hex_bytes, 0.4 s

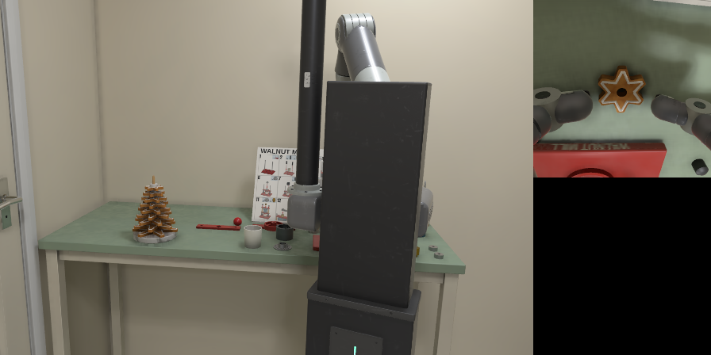R 290 467 1501, 10 100 -1, 99 -10 -6, 48, tips 0 -37 158, 30 124 157, 0 35 160, -30 124 157. Base. Camera 491, 0 19 98, 100 -2 0

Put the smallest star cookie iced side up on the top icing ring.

80080C83C800800800AF4800800800800800800800800800800800800800800800
